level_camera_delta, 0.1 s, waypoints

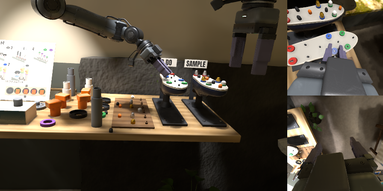R 245 60 521, 0 100 0, 8 0 -100, 94. L 105 154 905, 70 66 -28, -37 0 -93, 22. Base. Camera 345, 2 27 96, 100 -6 0

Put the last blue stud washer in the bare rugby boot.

R500500500 L500508500499500501494 B500500500
